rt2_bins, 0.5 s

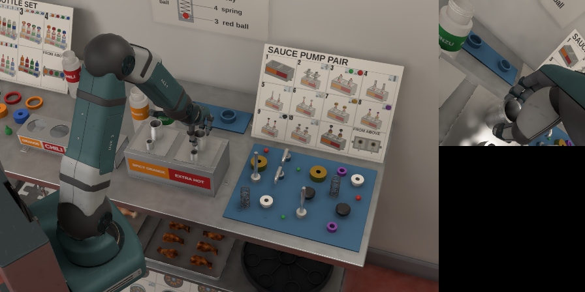R 501 210 148, -1 -3 -100, 90 43 -2, 37, tips 15 19 124, 22 71 125, 4 72 125. Base. Camera -166 -826 1350, 41 57 -71, 80 -61 -3

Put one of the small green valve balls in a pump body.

0 128 128 130 128 128 128 115 128 126 128 128 130 128 128 131 128 128 128 128
